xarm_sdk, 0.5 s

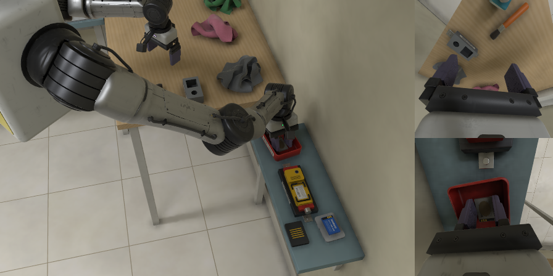R 538 -399 23, -16 -30 -94, -88 47 -1, 33. L 477 47 187, 0 0 -100, 0 100 0, 94. Base. Camera -227 -784 1133, 45 41 -79, 66 -75 -2
right.set_servo_cartesian([537.9, -399.3, 23.4, -179.6, -20.0, -118.1])
right.set_gripper_position(297)
left.set_servo_cartesian([477.0, 47.4, 187.0, -180.0, 0.0, -180.0])
left.set_gripper_position(850)
base.move(0.0, 0.0, 0.0)

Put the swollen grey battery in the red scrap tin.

right.set_servo_cartesian([538.2, -399.0, 23.4, -180.0, -20.4, -118.0])
right.set_gripper_position(433)
left.set_servo_cartesian([476.9, 47.3, 187.0, -180.0, 0.0, -180.0])
